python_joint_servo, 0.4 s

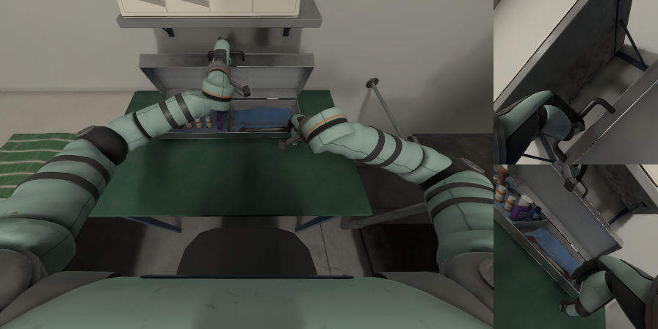R joints 50 50 -47 133 67 -119 113, 451 -140 132, 10 0 -99, 99 0 10, 39, tips 12 13 104, 18 65 105, 3 66 105. L joints 66 32 -57 89 -8 -75 108, 691 65 249, 86 1 -51, -51 -1 -86, 0, tips 13 -37 103, 16 -43 104, 5 -40 103. Torso joints 240. Base. Head 0 54. Camera 133 0 546, 47 0 -88, 0 -100 0
right.servo_j([0.872, 0.872, -0.815, 2.326, 1.174, -2.074, 1.968])
right.gripper.move(0.039)
right.move_thumb(0.012, 0.013, 0.104)
right.move_index(0.018, 0.065, 0.105)
right.move_middle(0.003, 0.066, 0.105)
left.servo_j([1.155, 0.561, -0.990, 1.556, -0.134, -1.302, 1.885])
left.gripper.move(0.000)
left.move_thumb(0.013, -0.037, 0.103)
left.move_index(0.016, -0.043, 0.104)
left.move_middle(0.005, -0.040, 0.103)
torso.move(0.240)
base.move(0.000, 0.000, 0.000)
head.move(0.001, 0.950)

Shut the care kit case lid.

right.servo_j([0.870, 0.873, -0.816, 2.330, 1.173, -2.076, 1.970])
right.gripper.move(0.040)
right.move_thumb(0.012, 0.014, 0.104)
right.move_middle(0.004, 0.065, 0.105)
left.servo_j([1.081, 0.587, -0.975, 1.730, -0.078, -1.429, 1.858])
left.move_thumb(0.015, -0.057, 0.092)
left.move_index(0.017, -0.030, 0.097)
left.move_middle(0.004, -0.035, 0.100)
